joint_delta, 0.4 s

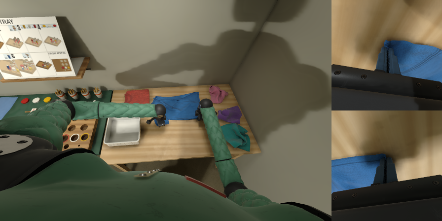R joints 10 9 -22 94 11 -94 -77, 681 -122 794, 9 1 -100, -98 -17 -9, 3. L joints 39 43 -83 107 42 -75 11, 563 167 794, 6 3 -100, 84 53 7, 3. Torso joints 932. Base. Camera 128 18 1679, 54 13 -84, 23 -97 0

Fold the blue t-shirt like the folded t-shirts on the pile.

R503499499495500501500497 L499500500496500502499502 B500500500
